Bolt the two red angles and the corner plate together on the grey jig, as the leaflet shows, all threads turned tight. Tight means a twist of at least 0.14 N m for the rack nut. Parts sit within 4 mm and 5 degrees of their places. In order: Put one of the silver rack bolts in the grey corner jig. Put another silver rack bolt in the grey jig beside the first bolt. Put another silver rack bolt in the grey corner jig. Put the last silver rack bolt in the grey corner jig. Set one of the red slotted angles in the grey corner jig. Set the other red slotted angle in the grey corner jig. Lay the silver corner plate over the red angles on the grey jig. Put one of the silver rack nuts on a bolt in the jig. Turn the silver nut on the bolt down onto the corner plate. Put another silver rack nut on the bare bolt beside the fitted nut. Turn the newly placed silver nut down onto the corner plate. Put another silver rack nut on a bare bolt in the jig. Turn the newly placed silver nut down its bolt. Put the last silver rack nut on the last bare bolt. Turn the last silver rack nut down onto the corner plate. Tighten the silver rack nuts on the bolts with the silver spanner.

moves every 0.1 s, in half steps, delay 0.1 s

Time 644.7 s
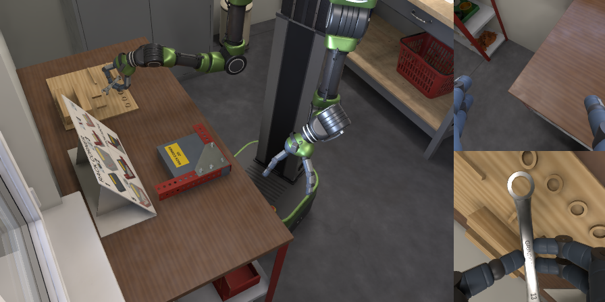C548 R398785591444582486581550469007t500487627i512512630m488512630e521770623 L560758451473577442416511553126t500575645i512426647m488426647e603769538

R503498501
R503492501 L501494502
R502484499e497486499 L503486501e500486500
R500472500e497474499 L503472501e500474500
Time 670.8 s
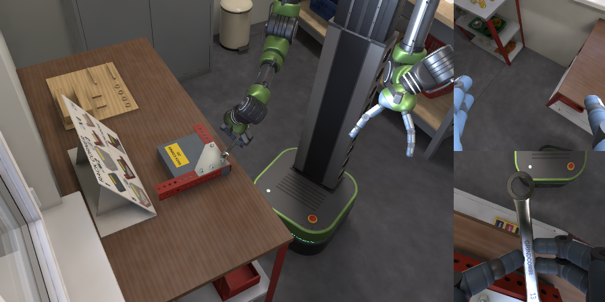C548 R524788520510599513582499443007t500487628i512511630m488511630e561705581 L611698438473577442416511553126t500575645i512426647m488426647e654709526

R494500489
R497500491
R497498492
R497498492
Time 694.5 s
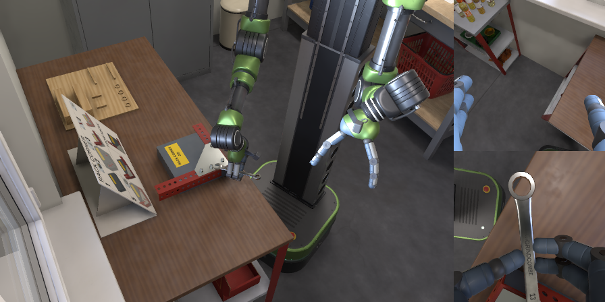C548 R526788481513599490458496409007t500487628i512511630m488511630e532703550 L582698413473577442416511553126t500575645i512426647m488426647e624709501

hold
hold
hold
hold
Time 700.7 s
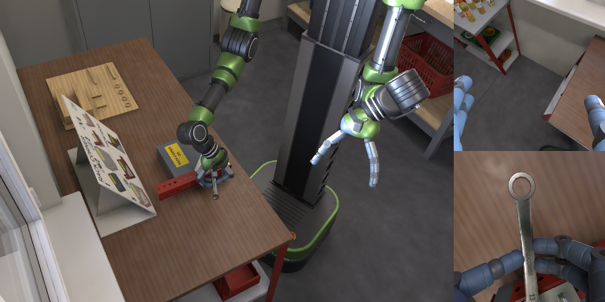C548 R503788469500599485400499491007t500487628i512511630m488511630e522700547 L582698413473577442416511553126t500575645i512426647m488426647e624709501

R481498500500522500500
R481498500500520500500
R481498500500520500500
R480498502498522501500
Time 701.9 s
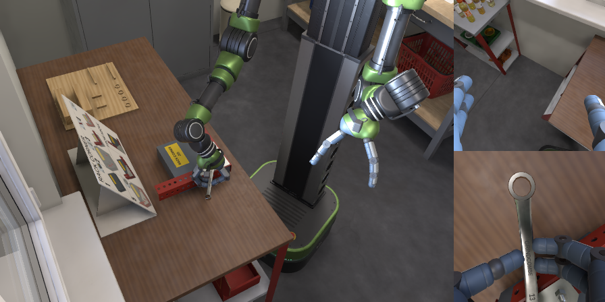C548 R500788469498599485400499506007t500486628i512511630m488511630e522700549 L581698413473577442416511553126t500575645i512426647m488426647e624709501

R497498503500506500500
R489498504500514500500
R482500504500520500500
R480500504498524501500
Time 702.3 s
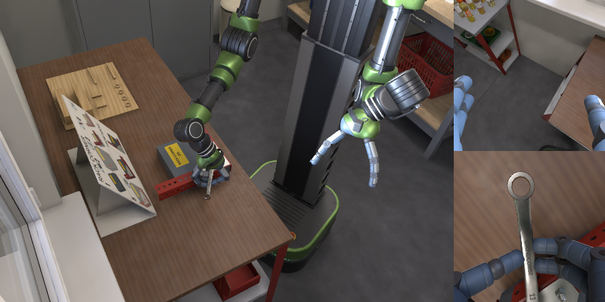C548 R499788469498599486400499510007t500486628i512511630m488511630e522700549 L582698413473577442416511553126t500575645i512426647m488426647e624709501

R482498504498520501500
R487498504
hold
hold
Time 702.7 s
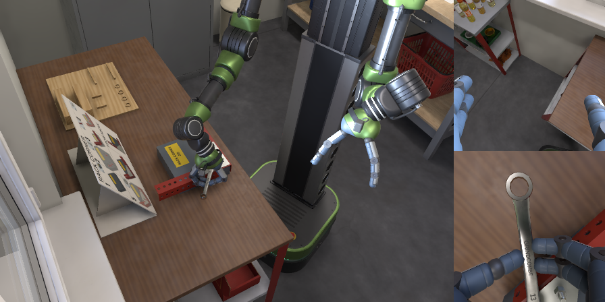C548 R498788469496599485402499519007t500486628i512511630m488511630e522701551 L582698413473577442416511553126t500575645i512426647m488426647e624709501

R494498502500502500500
hold
R497498503
hold
R503498501500492500500
R513500500500480500500
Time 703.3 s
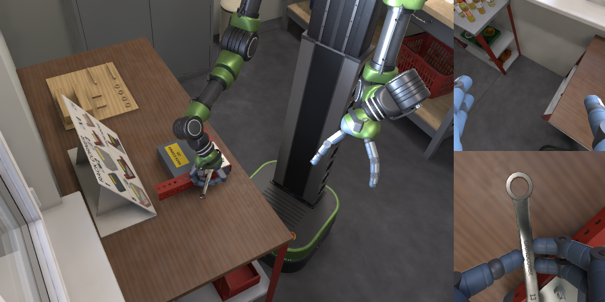C548 R497788469496599485402499520007t500486628i512511630m488511630e522701551 L582698413473577442416511553126t500575645i512426647m488426647e624709501

R516498497500478500500
R515498493500482500500
R511498488
R510498484
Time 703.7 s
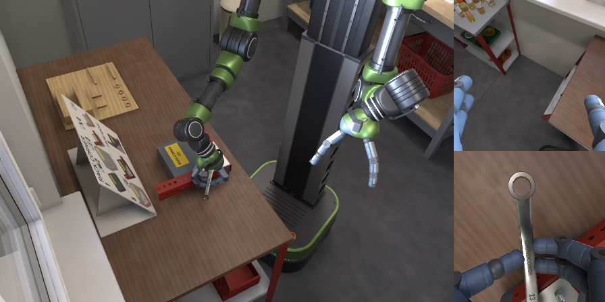C548 R499789468497599485401499511007t500486628i512511630m488511630e522701549 L581698413473577442416511553126t500575645i512426647m488426647e624709501

R506496481
R506494479
R503494484
R503496491
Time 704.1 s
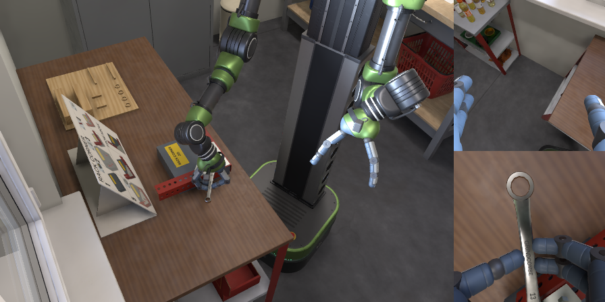C548 R500788466497599485400499509007t500487628i512511630m488511630e521699546 L582698413473577442416511553126t500575645i512426647m488426647e624709501

hold
hold
hold
R499484503
R493474498500496500500
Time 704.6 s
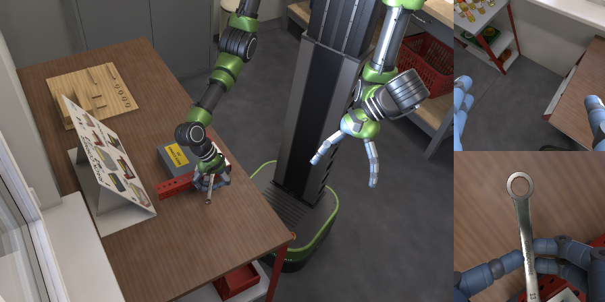C548 R500788464497599485400499509007t500487628i512511630m488511630e521698545 L582698413473577442416511553126t500575645i512426647m488426647e624709501

R474472485500492500500
R455480471500490500500
R455500471500490500500
R465516478500492500500
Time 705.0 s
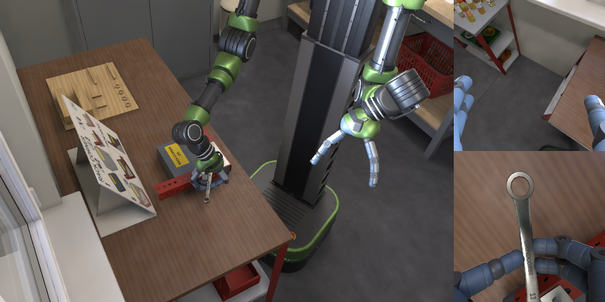C548 R498785462498599485400499506007t500487628i512511630m488511630e519697543 L582698413473577442416511553126t500575645i512426647m488426647e624709501

R482520491
hold
hold
hold
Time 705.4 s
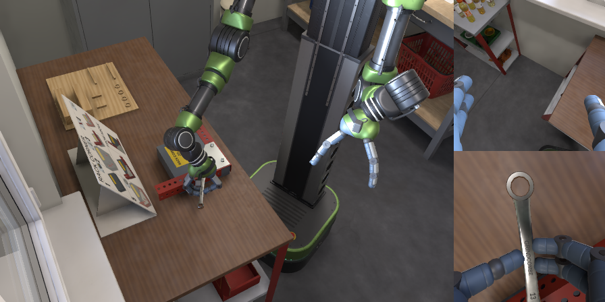C548 R493787459498599485400499503007t500487628i512511630m488511630e514690535 L581698413473577442416511553126t500575645i512426647m488426647e624709501

hold
hold
R499498503500504500500
R495498504498506501500
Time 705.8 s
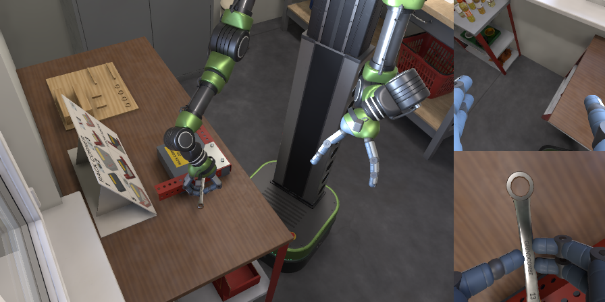C548 R493788459498599485400499503007t500487628i512511630m488511630e513690534 L582698413473577442416511553126t500575645i512426647m488426647e624709501

R493498504497508499500
R491498505497510499500
hold
hold
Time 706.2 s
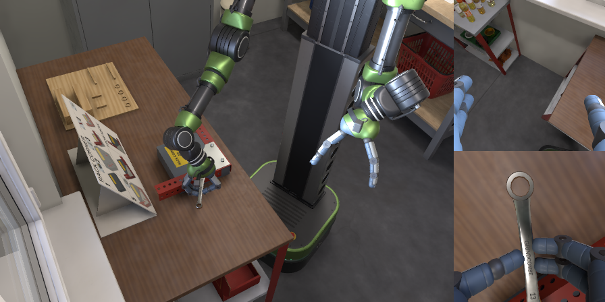C548 R492788459498599484400499506007t500487628i512511630m488511630e513691535 L582698413473577442416511553126t500575645i512426647m488426647e624709501

hold
hold
hold
R500498506
R501500510501498502500
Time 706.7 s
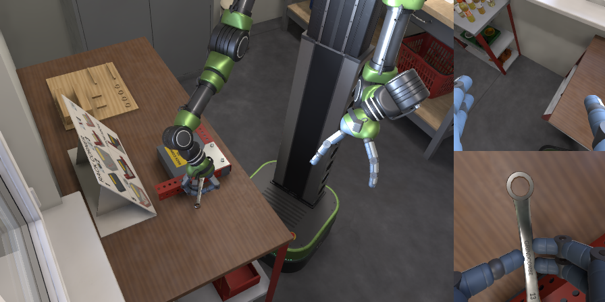C548 R492788459498599484400499508007t500487628i512511630m488511630e513691536 L582698413473577442416511553126t500575645i512426647m488426647e624709501

R501502515
R499502515
R499502517
R497500518
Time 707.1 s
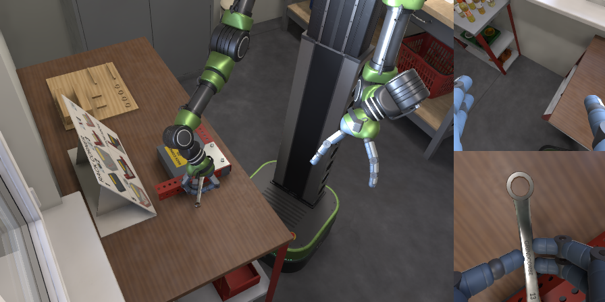C548 R492788461497599484400499508007t500487628i512511630m488511630e514692537 L582698413473577442416511553126t500575645i512426647m488426647e624709501

R499498517
R499498515
R498498513
R498498513
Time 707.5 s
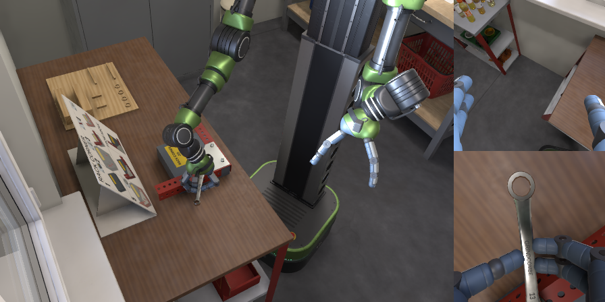C548 R491788463497599484400499508007t500486628i512511630m488511630e514693539 L582698413473577442416511553126t500575645i512426647m488426647e624709501

hold
hold
hold
hold
R499498503500502500500
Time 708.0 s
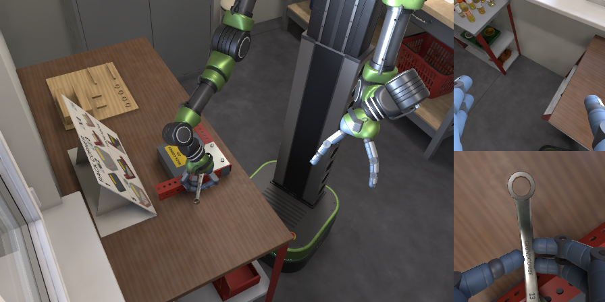C548 R491788464497599484400499508007t500486628i512511630m488511630e515694541 L582698413473577442416511553126t500575645i512426647m488426647e624709501

R494498502500508500500
R489498504500514500500
R487498504500518500500
R485498505498518501500
R485498505498518501500
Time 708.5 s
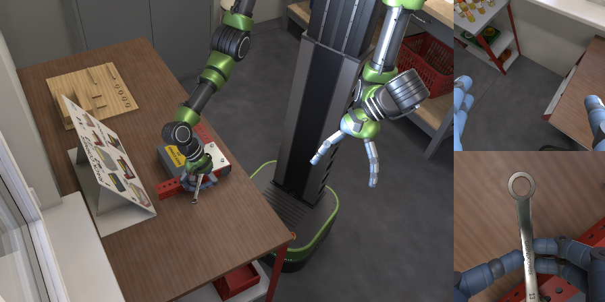C548 R490788464497599485401499513007t500486628i512511630m488511630e515695541 L582698413473577442416511553126t500575645i512426647m488426647e624709501

R485498505498518501500
R485498505500520500500
R484498508500520500500
R484498508500520500500
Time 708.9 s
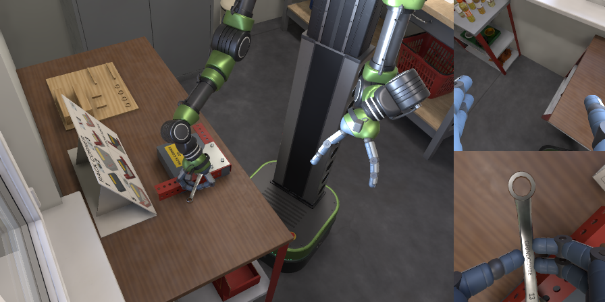C548 R487788464495599485403498523007t500486628i512511630m488511630e515696543 L582698413473577442416511553126t500575645i512426647m488426647e624709501

R484498508500520500500
R484498508500522500500
R484498509500522500500
R484498509500522500500
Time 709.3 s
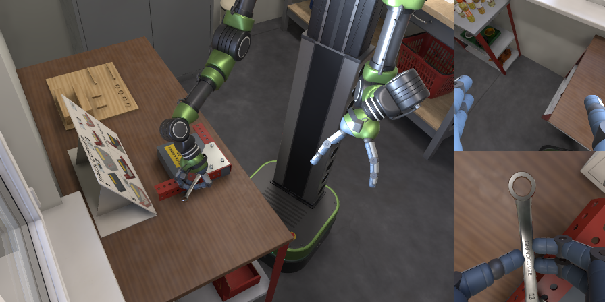C548 R485788465493599485405498532007t500486628i512511630m488511630e515697545 L582698413473577442416511553126t500575645i512426647m488426647e624709501

R484498509500522500500i500489492
R484498509500522500500
R485498511498522501500
R485498511498520501500
